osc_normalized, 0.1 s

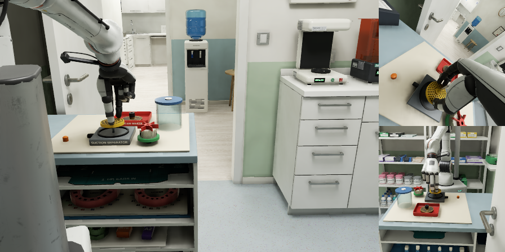R 538 -215 89, -1 0 -100, 96 -27 -1, 50, tips 20 29 177, 34 98 179, 9 102 178, -14 61 80, -31 60 72. Base. Camera -517 -143 397, 90 -29 -32, -31 -95 -1

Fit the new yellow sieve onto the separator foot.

[-0.002, -0.003, -0.045, 0.000, 0.000, 0.000, 0.49, 0.000, 0.000, 0.000, 0.000, 0.000, 0.000, 0.000, 0.000, 0.000, 0.000, 0.000, 0.000, 0.000, 0.000, 0.000, 0.000, 0.000, 0.000]
